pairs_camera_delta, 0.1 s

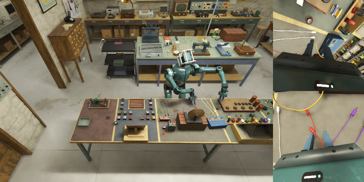R 843 194 2114, 23 97 11, -94 25 -23, 31. L 1166 131 1991, -6 94 33, 22 34 -92, 31. Base. Camera 2500, -2 -71 -71

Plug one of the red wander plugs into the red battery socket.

R: position x=+3 y=+1 z=-4 rotation rx=-0.1 ry=+0.0 rz=-0.1 | L: position x=+0 y=+0 z=+0 | base forward=+0 left=+0 turn_left=+0.0
